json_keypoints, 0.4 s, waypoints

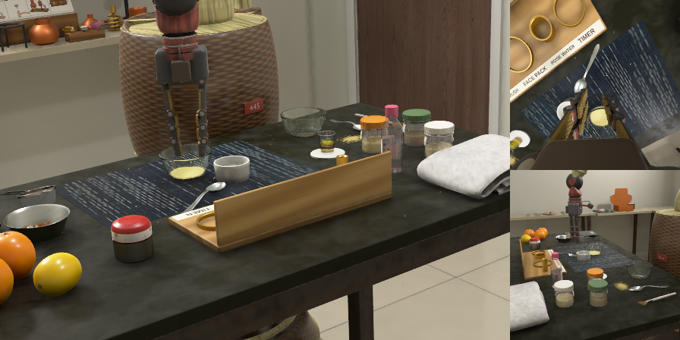R 439 -378 94, 1 -1 -100, -66 -75 0, 31. Camera 1656 -1291 540, -71 63 -32, 68 73 -6
{"arm": {"points": [437.9, -376.9, 214.2, 455.9, -358.6, 94.2, 422.0, -397.1, 94.2]}}

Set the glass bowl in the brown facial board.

{"arm": {"points": [378.8, -342.0, 215.3, 394.0, -293.1, 95.2, 364.2, -391.8, 95.4]}}
